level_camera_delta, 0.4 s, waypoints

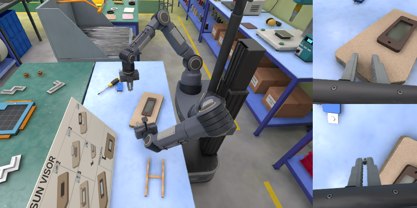R -139 698 853, 0 100 0, 96 0 28, 7. L -59 751 616, -33 42 84, 93 0 36, 24. Camera 787, 3 70 72, 100 -4 0

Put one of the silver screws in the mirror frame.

R537500447499401500493 L500502500499500499500
